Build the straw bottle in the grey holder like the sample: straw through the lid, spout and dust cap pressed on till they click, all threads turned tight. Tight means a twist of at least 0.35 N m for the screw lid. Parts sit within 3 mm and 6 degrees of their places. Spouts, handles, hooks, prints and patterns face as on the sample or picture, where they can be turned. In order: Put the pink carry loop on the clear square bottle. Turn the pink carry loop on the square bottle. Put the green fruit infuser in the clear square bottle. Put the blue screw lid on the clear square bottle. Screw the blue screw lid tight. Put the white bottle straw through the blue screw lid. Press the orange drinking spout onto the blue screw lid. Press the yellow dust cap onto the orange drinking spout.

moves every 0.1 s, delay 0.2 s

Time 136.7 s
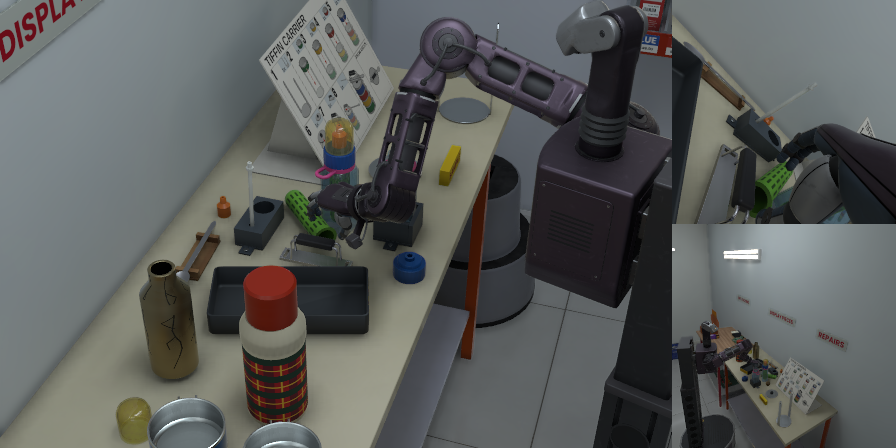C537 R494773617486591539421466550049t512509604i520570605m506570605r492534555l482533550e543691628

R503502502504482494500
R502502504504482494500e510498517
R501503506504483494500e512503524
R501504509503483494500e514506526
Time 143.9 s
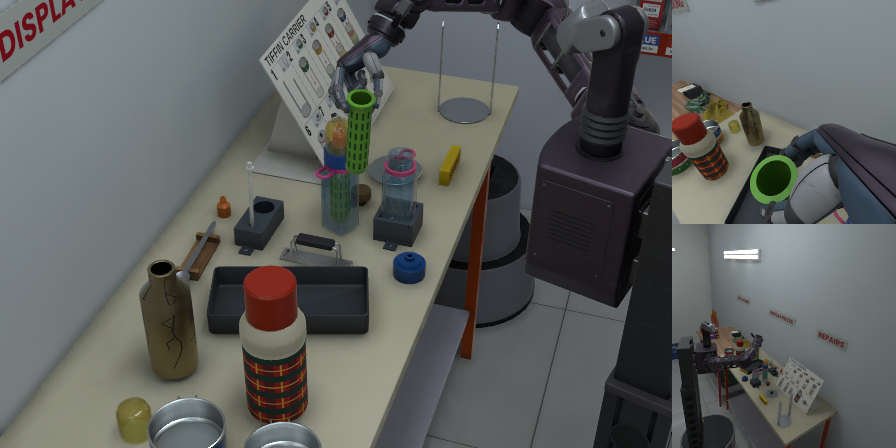C537 R510708616511569429402517502033t512517604i520561605m505564605r492536547l482535543e588695670

R526499535495500498500
R525501535
R523502533500500500500
R517505528e520504503
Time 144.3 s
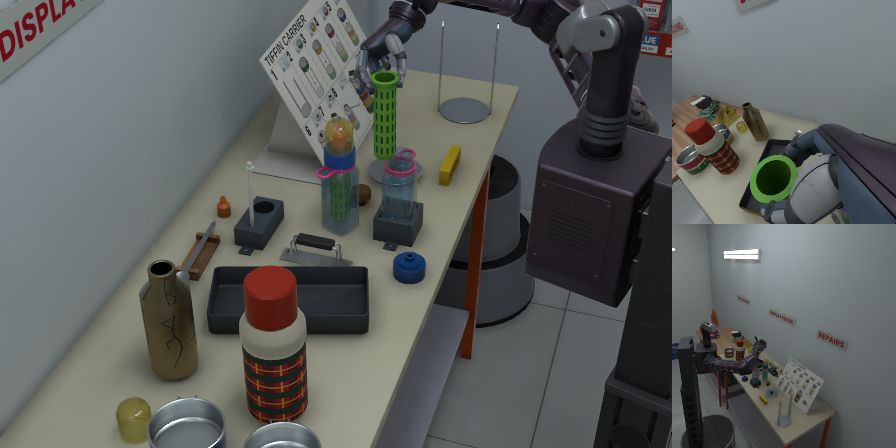C537 R520707631512561422402521501033t512517604i520561605m505564605r492536547l482535543e599701674

R512506520e514503502
R506504510
hold
R500500499
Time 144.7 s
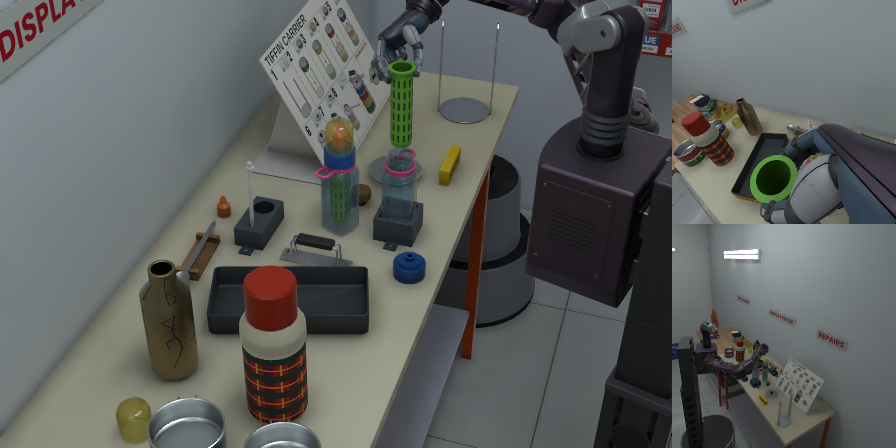C537 R526709640512561422402521501033t512517604i520561605m505564605r492536547l482535543e606703675

hold
hold
R500505498501500501500
R500510498502500501500
R500512499502500501500
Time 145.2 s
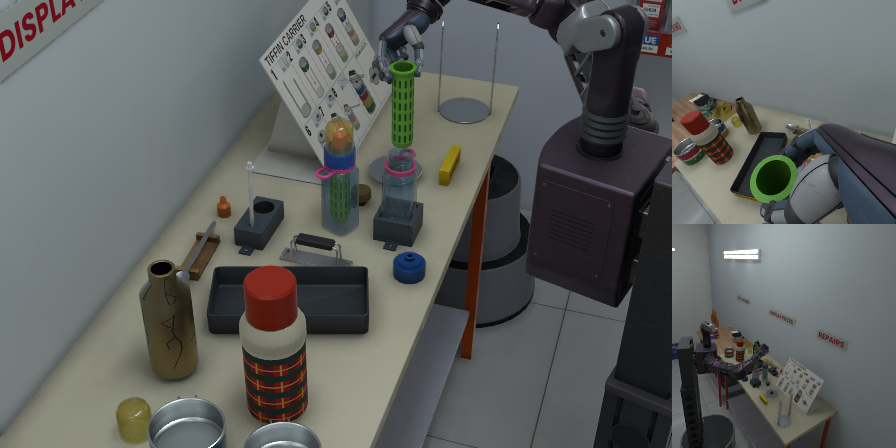C537 R526710640512562422402520501033t512517604i520561605m505564605r492536547l482535543e606703675

R500512499
R500512498
R500512498
R500517499
